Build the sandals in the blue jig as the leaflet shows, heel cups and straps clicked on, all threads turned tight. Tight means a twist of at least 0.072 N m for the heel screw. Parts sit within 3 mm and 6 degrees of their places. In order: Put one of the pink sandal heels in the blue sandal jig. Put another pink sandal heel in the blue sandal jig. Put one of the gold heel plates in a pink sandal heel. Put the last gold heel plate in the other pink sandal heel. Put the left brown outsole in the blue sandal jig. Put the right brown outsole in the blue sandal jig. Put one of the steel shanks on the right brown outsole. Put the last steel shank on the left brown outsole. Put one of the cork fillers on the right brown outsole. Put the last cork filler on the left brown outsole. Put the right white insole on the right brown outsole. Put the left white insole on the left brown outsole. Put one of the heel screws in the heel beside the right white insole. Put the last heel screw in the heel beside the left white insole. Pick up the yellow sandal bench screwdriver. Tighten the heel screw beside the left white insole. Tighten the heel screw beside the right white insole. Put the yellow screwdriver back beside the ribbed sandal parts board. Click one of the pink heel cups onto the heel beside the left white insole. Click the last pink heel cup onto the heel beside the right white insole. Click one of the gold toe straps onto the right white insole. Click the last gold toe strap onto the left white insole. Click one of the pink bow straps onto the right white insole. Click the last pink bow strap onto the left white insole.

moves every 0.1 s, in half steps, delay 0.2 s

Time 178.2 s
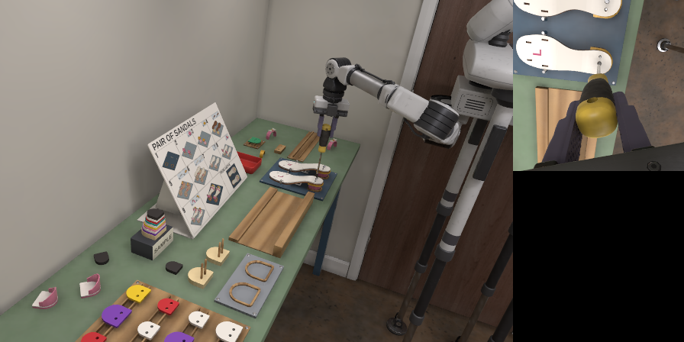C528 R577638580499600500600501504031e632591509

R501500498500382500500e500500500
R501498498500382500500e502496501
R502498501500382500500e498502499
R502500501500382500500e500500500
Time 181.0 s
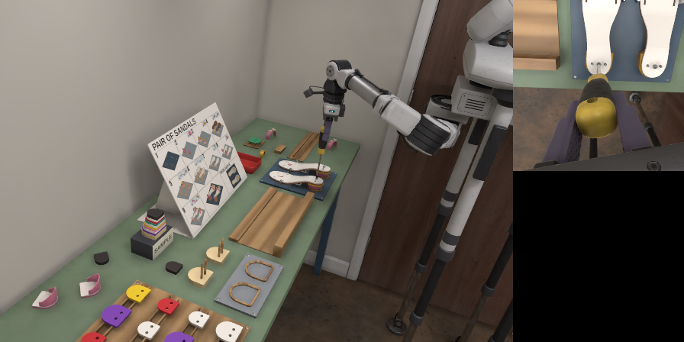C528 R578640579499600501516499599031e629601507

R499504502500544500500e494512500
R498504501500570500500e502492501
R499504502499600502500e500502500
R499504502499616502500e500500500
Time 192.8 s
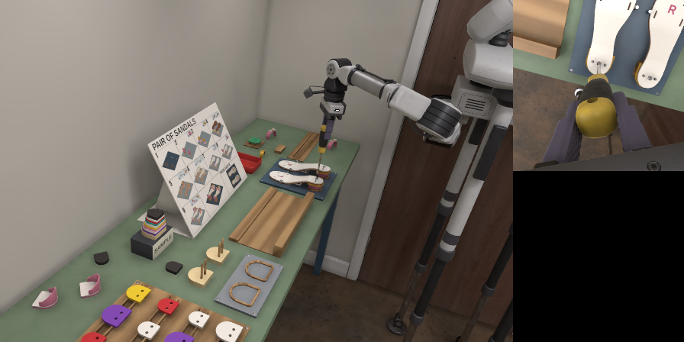C528 R578639580499600501480499598031e633590508

R501498502500414500500
R500500500500442500500e502494501
R500500500500458500500e495516496
R500500500500460500500e493518496
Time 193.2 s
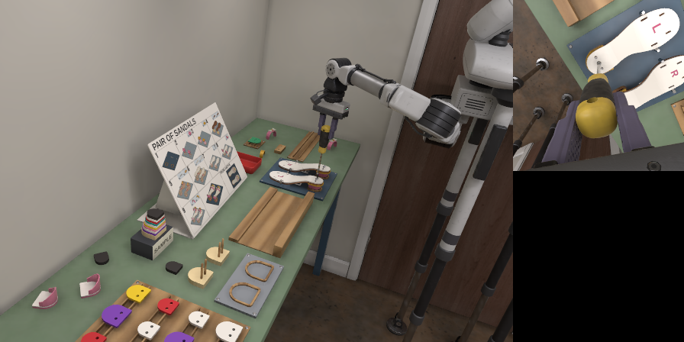C528 R578638580499600501418499558031e633589509

R500500500500460500500
R501500502500464500500
R502500501500478500500
hold
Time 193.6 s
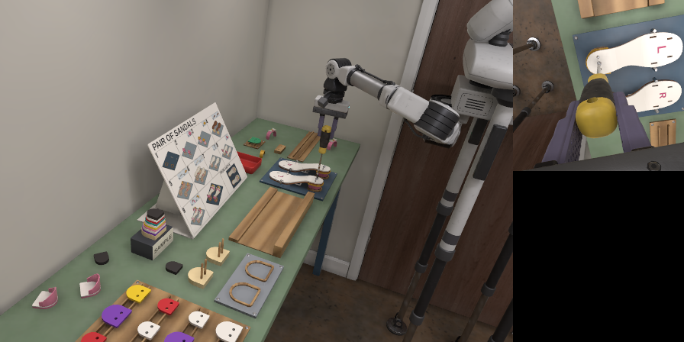C528 R578639580499600501405499530031e632591508

hold
R500498500
R500500500500502500500
R500506500500510500500
R500512500499526502500
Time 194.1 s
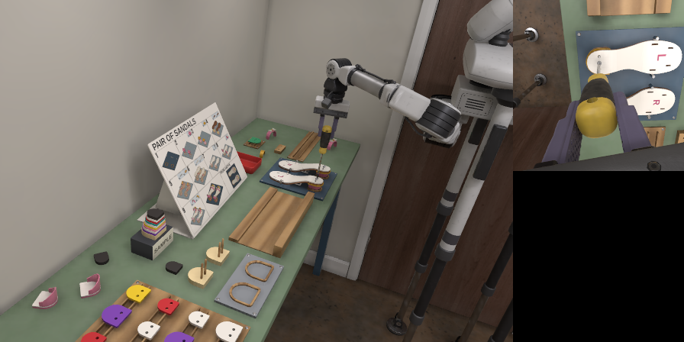C528 R578639580499600501402499521031e633590508

R500510500499564502500
R500504500500598500500e486542492
R498504499500614500500
R498504499500616500500e482544497
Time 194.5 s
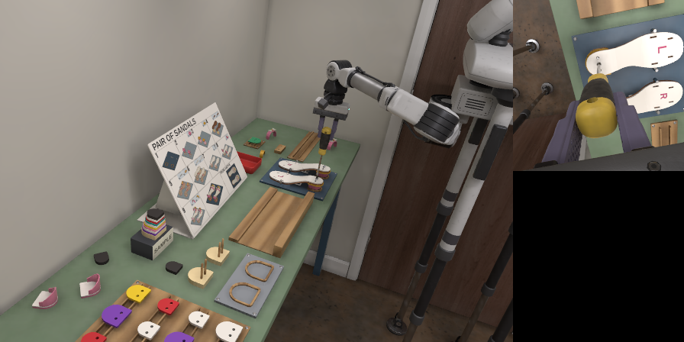C528 R578640580498600500409498542031e632593508

R498504499500618500500e494514498
R498504499500618500500e496508501
R500504500500618500500e502496501
R498504499500614500500e498504501
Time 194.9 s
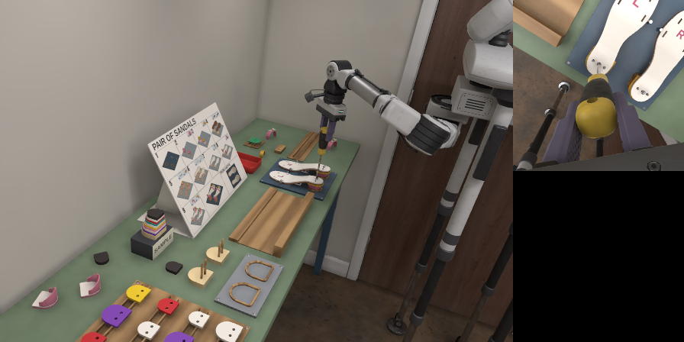C528 R578640579499600500471499596031e629600507

R500504500500586500500e498506499
R500504500500558500500e502494501
R500504500500542500500e506484502
R500504500500540500500
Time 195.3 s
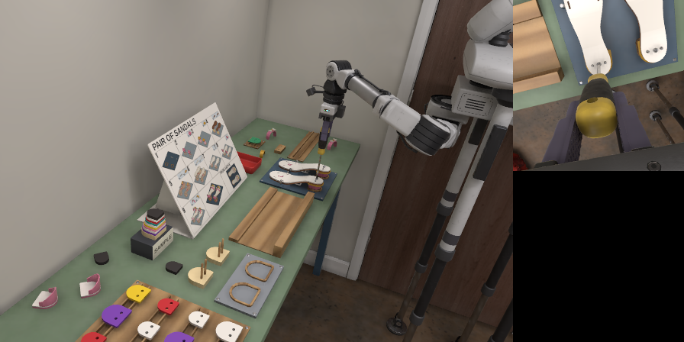C528 R578640579499600501545500589031e628601507

R500504500498540499500
R498504501498544499500e494510500
R498504501500570500500e501492502
R500504500500600500500e500500500
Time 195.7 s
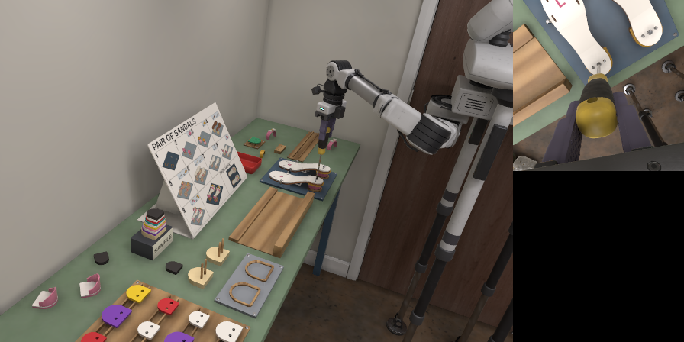C528 R578640579499600501570501571031e629601507

R500504500500614500500e502496501
R499504502500618500500e496506501
R499504502500618500500e500498500
R499504502500618500500e498504499
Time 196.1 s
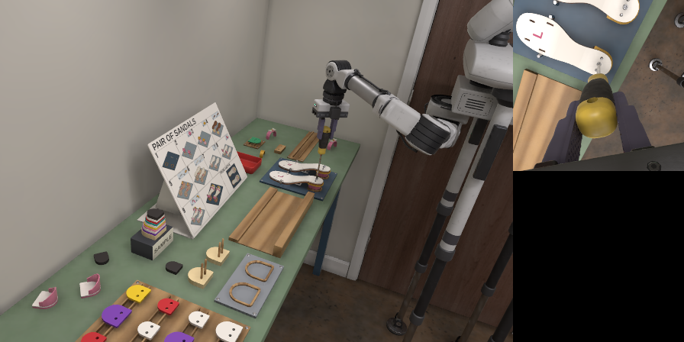C528 R578640580499600501599501515031e629600507

R499504502500618500500e500500500
R499504502500618500500e498504499
R500504500500618500500e505494497
R502504501502614501500e502502499
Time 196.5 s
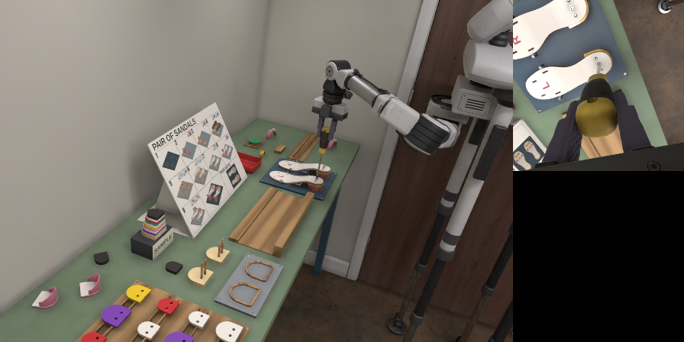C528 R578640580499600500576501435031e628600507

R502504501502586501500
R499504502500558500500e496510499
R499504502500542500500e506486500
R500504500502540501500e508484500
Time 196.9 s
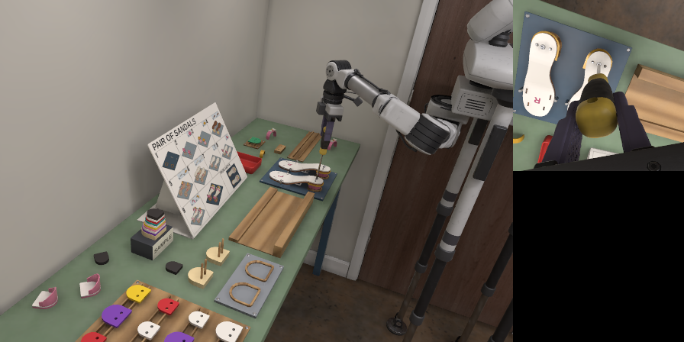C528 R578640580499600500505500400031e628601507

R500504500502540501500
R500502500500536500500
R499496502500516500500
R499488502500488500500e506484500
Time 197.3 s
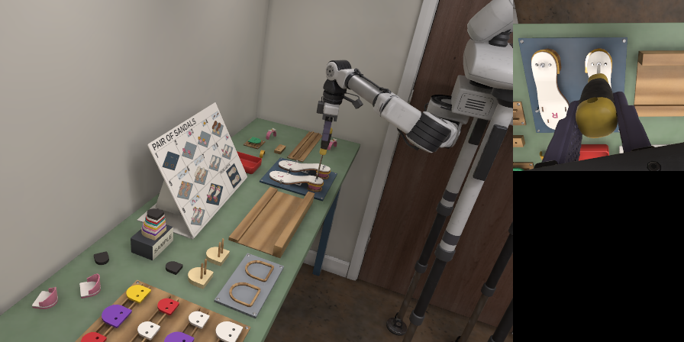C528 R578640580499600500476500403031e628600507

R500488500502444501500e514468502
R499494498500404500500e516466503
R498500499500386500500
R498500499500384500500
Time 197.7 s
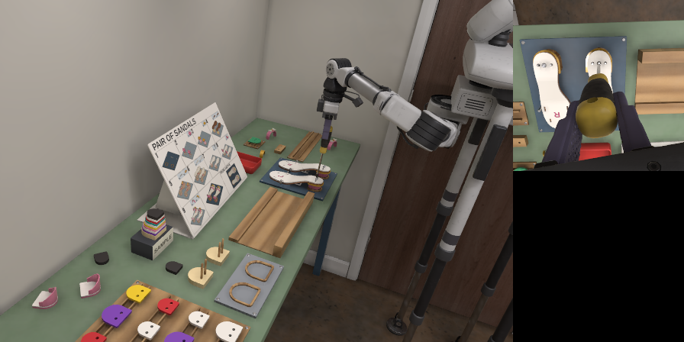C528 R578639580499600501489500401031e629597508

R501498498500382500500e510480503
R499498498500382500500
R498500499500382500500e502494501
R498500499500382500500e502496501
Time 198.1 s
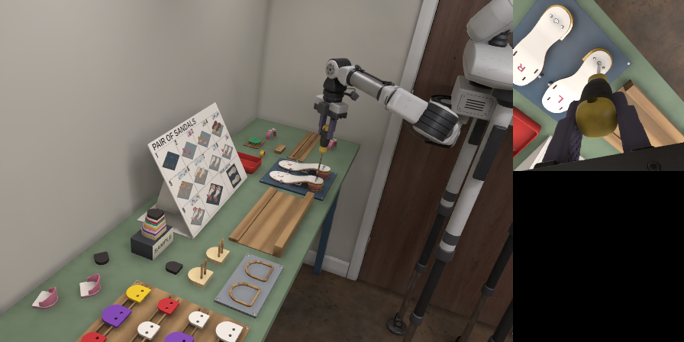C528 R578639580499600501567501426031e632592508

R500500500500382500500e498504499
R501498498500382500500e500500500
R501498498500382500500e501502498
R501500498501382498500e499506498
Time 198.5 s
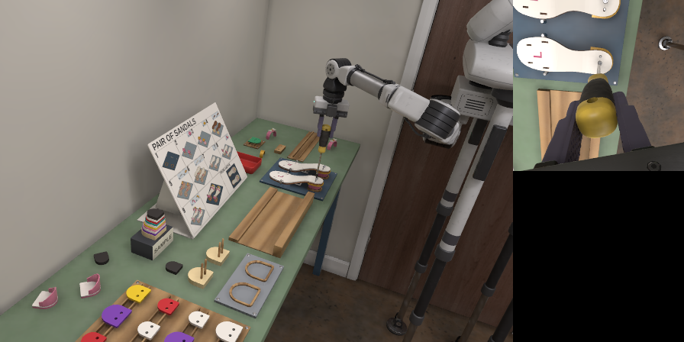C528 R577639580499600500600501503031e632590508

R502500501501382498500e500500500
R502500501500382500500e499506498
R502500499500382500500
R502500501500382500500e502498499
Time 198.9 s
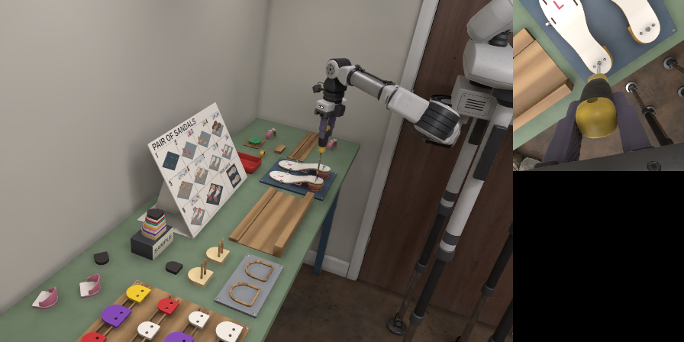C528 R578639580499600501563500578031e632591508

R502498501500380500500e504494501
R500500500500382500500e500500500
R500500500500382500500e502496501
R502500501500382500500e498504499
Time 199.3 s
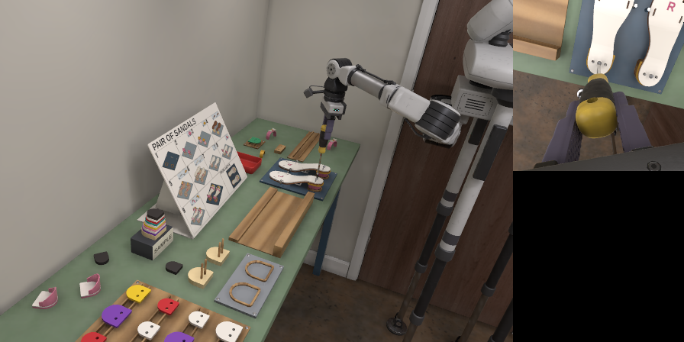C528 R578639580499600500481499598031e633590508

R502500501500382500500e500500500
R499500502502390501500e496508499
R499500502502428501500e495514496
hold
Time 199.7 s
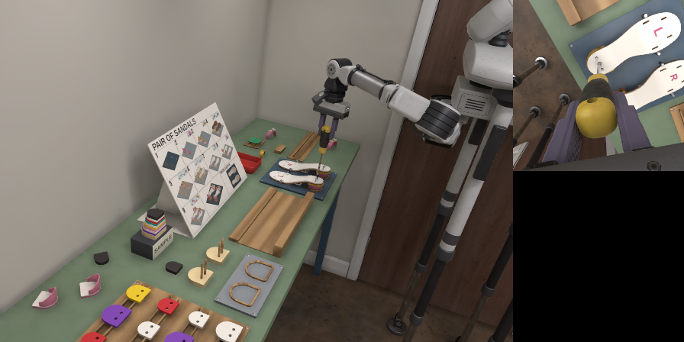C528 R578639580499600500413499550031e633590508

R500498500500496500500
hold
R500500500
R502508501500510500500
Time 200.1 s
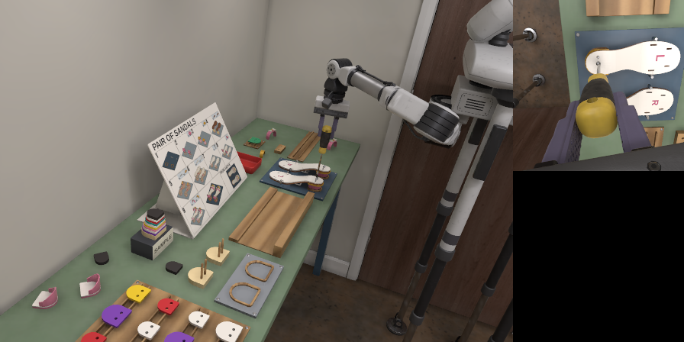C528 R578639580498600501402498520031e632592508

R502514499499528498500
R502512499499564498500
R500506500500598500500e483542495
R500504500500614500500e484538497
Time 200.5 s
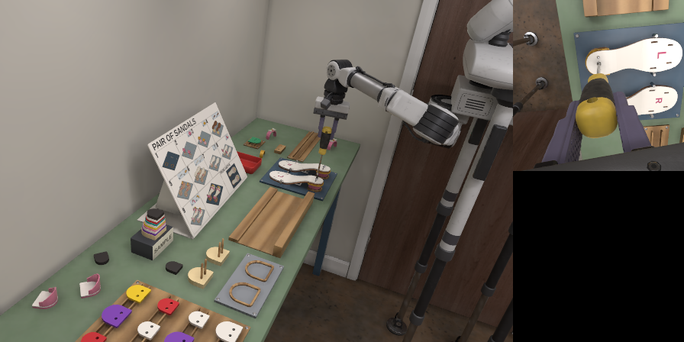C528 R578640580499600500404499529031e632594508

R498504499501618498500e494516498
R498504499501618498500e496510499
R500504500500612500500e502498499
R500504500500586500500e502498499
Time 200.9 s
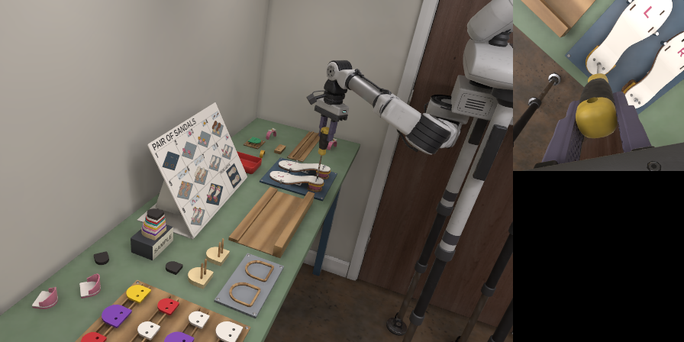C528 R578640579499600500451499587031e629600507

R500504500501558498500
R498504499501542498500
R500504500500540500500e500500500
R500504500500540500500e508482500
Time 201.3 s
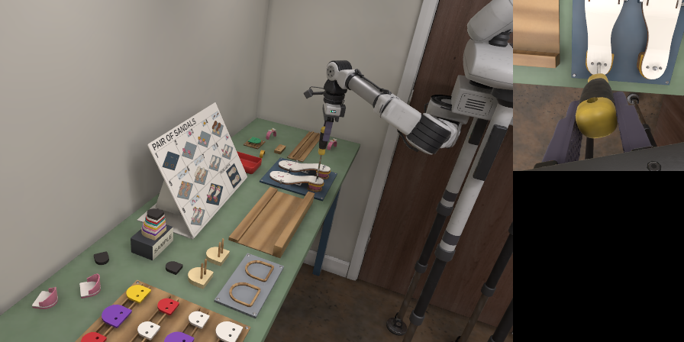C528 R578640579499600500513500599031e629601507

R500504500500544500500e506488500
R500504500500570500500e496510501
R498504499500594500500e500500500
R498504501500582500500
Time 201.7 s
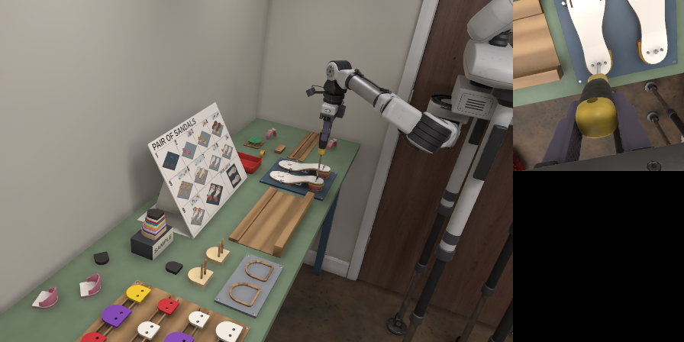C528 R578640579499600500547500588031e629600507

R500504500500558500500e498504501
R500504500500544500500
R500504500500540500500e500500500
R500504500500538500500e506482502
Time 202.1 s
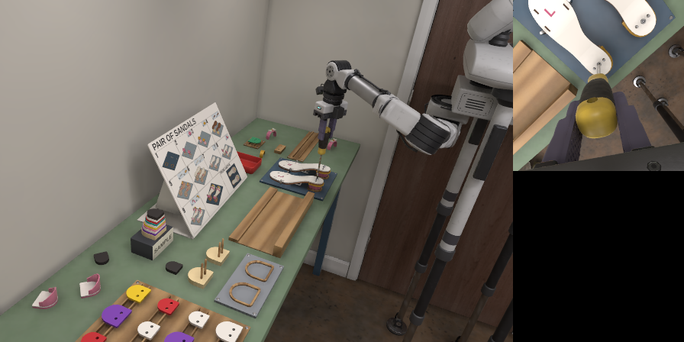C528 R578640580499600500583501555031e628600507

R500504500500544500500e504488501
R499504502500570500500
R499504502500600500500e496508501
R499504502500614500500e498504501
